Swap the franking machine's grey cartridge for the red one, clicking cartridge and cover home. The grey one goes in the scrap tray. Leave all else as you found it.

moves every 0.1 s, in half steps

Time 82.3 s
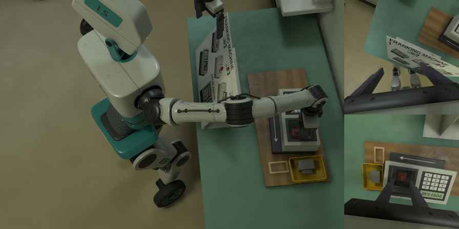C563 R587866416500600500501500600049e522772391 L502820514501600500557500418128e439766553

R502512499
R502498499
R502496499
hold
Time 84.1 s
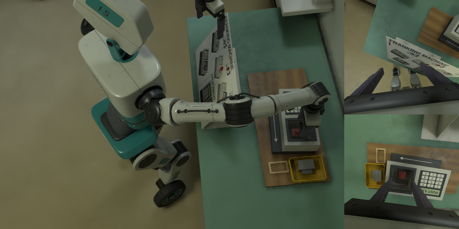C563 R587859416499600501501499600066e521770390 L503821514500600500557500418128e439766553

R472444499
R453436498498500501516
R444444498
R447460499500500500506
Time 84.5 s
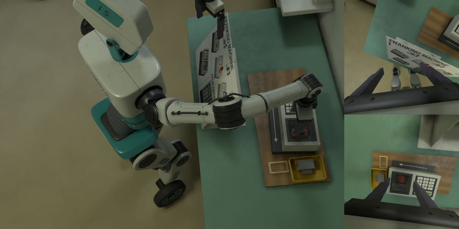C563 R577846416500600500501500600087e513761385 L503821514500600500557500418128e439766553

R453476498
R458484498500500500509
R451484497
R440482498499500503504e466494459
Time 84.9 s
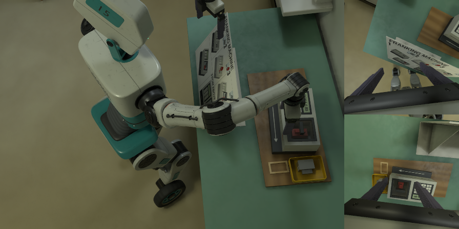C563 R566842415500600500501500600100e505756378 L503821514500600500557500418128e439766553

R449492498e476504461
R468504499
R484506500500500500500
hold
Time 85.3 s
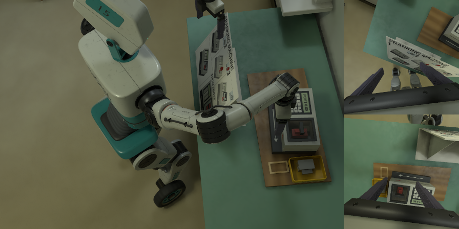C563 R560842415500600500501500600100e501756372 L503821514500600500557500418128e439766553

hold
hold
hold
hold
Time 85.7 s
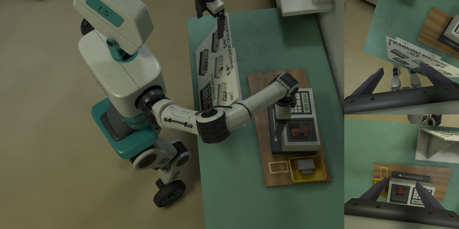C563 R560842415500600500501500600100e501756372 L503821514500600500557500418128e439766553

hold
hold
hold
hold
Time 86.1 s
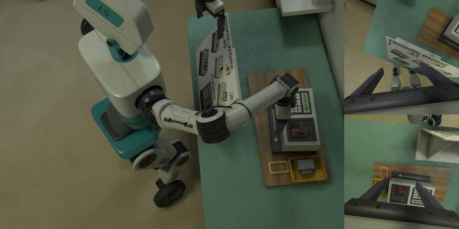C563 R560842415500600500501500600100e501756372 L503821514500600500557500418128e439766553

hold
hold
hold
hold
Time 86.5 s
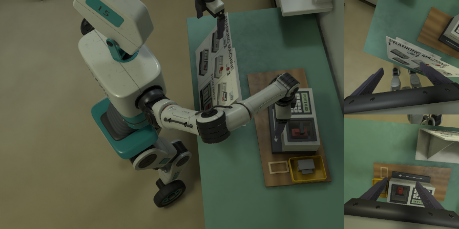C563 R560842415500600500501500600100e501756372 L503821514500600500557500418128e439766553

done
